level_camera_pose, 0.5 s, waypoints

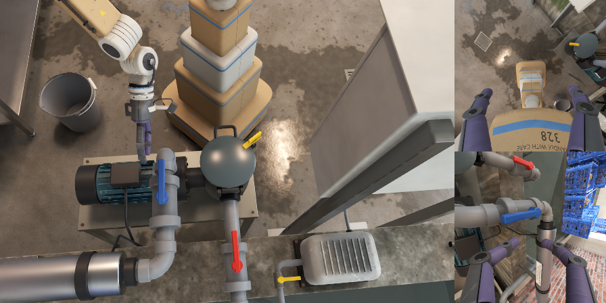R -177 814 327, 1 69 -72, 1 -72 -69, 38, tips 0 -27 146, 0 27 146. L 279 516 814, 0 100 0, -65 0 -76, 126, tips 0 75 146, 0 -74 147. Camera 1852, 4 92 38, 100 -4 0
R456703332501569428501428431038t500500500i500500500 L570629453500600500435500424126t500500500i500500500

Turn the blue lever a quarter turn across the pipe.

R457711328501569428501428431038
